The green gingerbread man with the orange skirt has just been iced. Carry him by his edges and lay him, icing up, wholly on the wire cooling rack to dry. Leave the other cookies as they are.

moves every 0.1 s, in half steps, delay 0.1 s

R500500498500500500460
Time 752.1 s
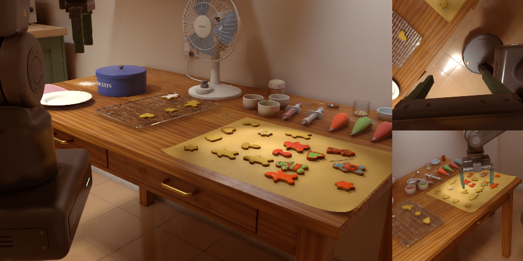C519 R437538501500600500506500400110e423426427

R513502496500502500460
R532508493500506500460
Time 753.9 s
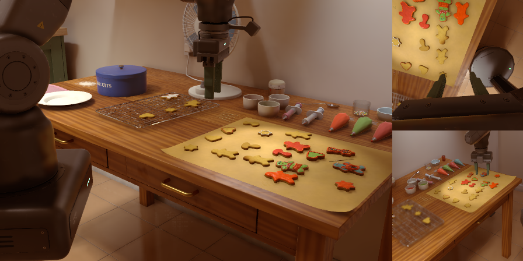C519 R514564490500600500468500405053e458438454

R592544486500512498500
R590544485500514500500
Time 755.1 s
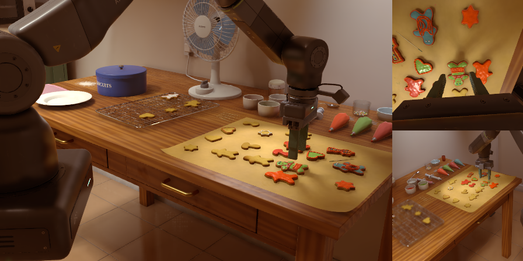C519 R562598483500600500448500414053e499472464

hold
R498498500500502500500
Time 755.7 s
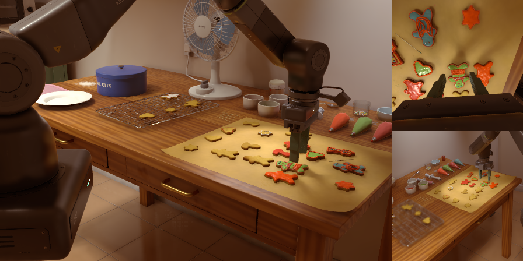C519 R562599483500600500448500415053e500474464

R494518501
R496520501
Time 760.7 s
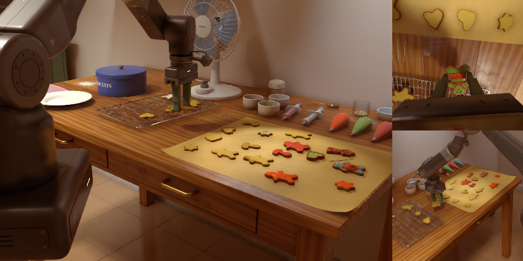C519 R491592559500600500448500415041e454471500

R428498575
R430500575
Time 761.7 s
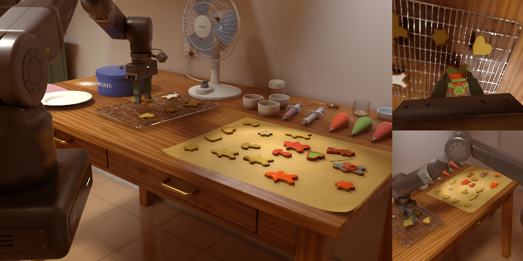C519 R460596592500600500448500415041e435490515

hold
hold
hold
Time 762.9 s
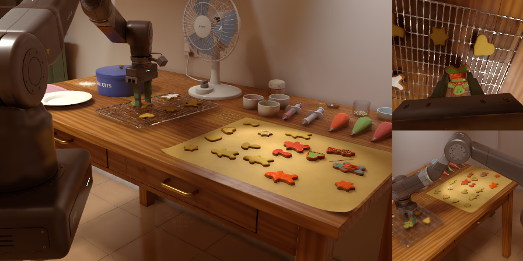C519 R460599592500600500448500415041e435492516

R500512498
R500508498
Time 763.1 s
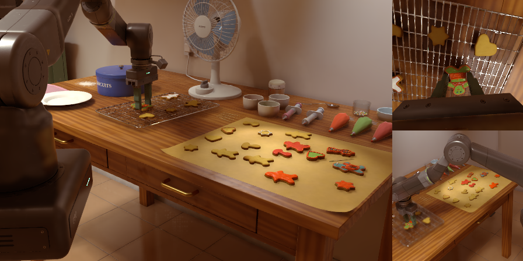C519 R460601592500600500448500415041e435493517

hold
hold
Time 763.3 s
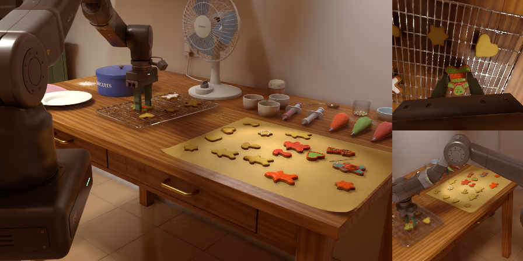C519 R460602592500600500448500415041e435494517

R500500498500500500514
hold
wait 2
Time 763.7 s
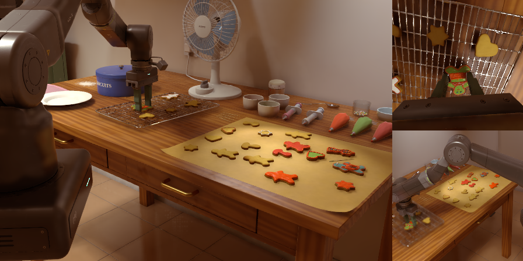C519 R460602592500600500448500415043e435494517

hold
hold
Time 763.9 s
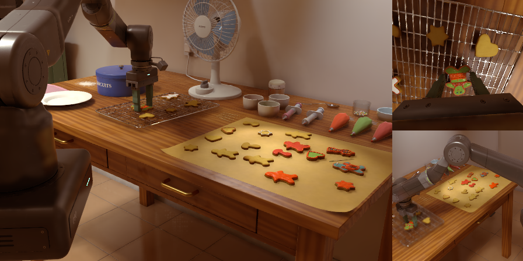C519 R460602592500600500448500415055e435494517

R498494498
R498486498
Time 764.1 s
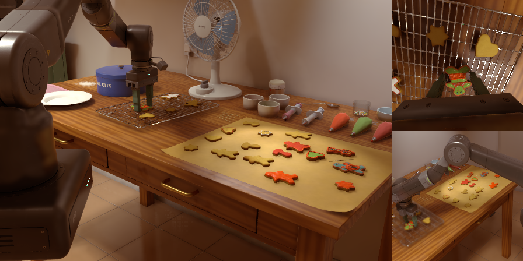C519 R460602592500600500448500415055e435494517

R500472498
R500452498
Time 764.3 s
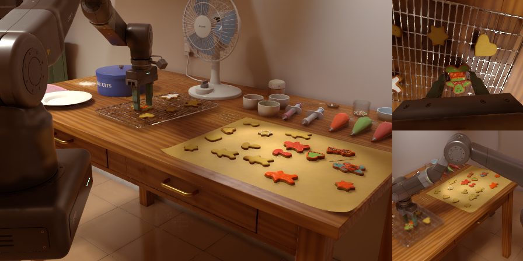C519 R460600592500600500448500415055e435493517

R500434498
R500422498
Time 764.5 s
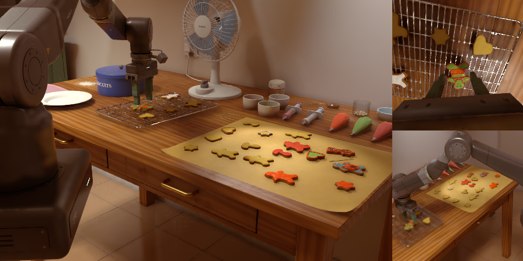C519 R460592592500600500448500415055e435488514

R500420498
R500432498
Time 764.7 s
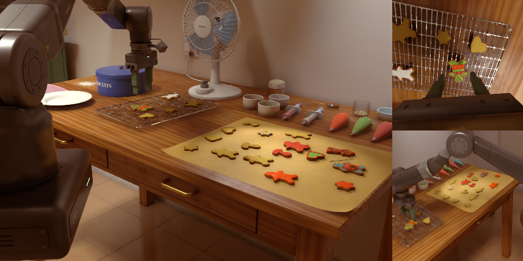C519 R460583592500600500448500415055e435484512

R498450498
R498472498
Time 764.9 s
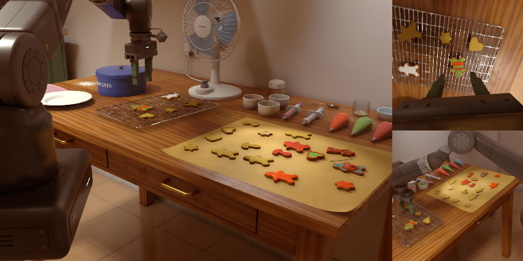C519 R460579592500600500448500415055e434482511

hold
hold
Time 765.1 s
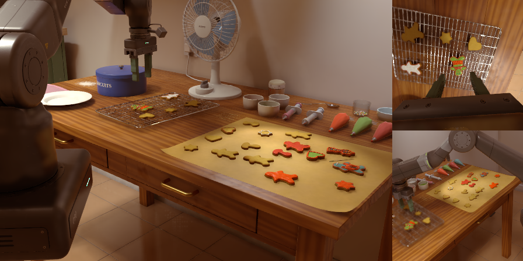C519 R460577592500600500448500415055e434480511

hold
hold
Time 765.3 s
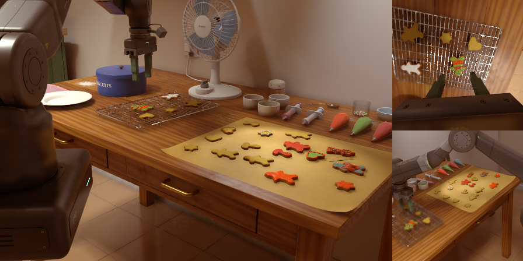C519 R460577592500600500448500415055e434480511

hold
hold
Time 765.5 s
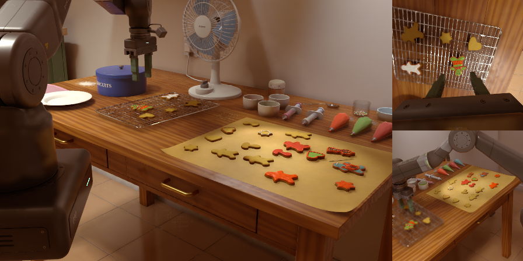C519 R460577592500600500448500415055e434480511

hold
hold
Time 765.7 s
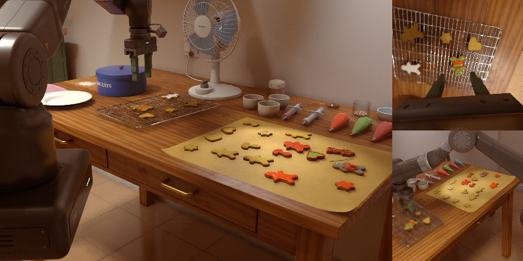C519 R460577592500600500448500415055e434480511

hold
hold
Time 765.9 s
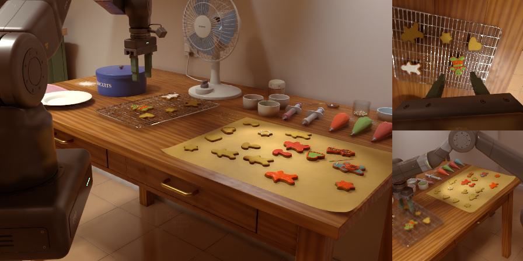C519 R460577592500600500448500415055e434480511

done
